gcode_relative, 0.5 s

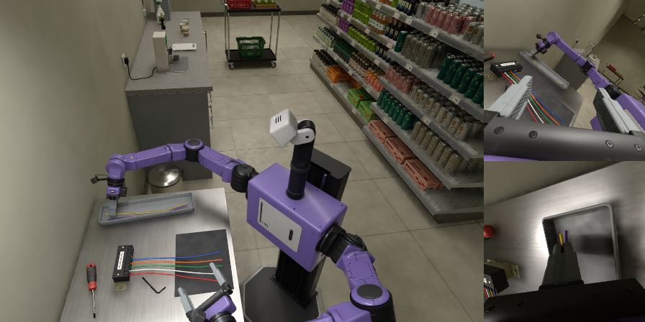R 517 -587 39, 45 25 -86, -46 -75 -47, 3. L 513 30 271, -26 -96 -7, -89 21 40, 94. Base. Camera 741 411 1044, -55 -55 -63, -71 70 2

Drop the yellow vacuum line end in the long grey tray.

T1 G91 G1 X-0.5 Y0.7 Z3.9 A-0.3 B-0.4 C0.1 S16.7
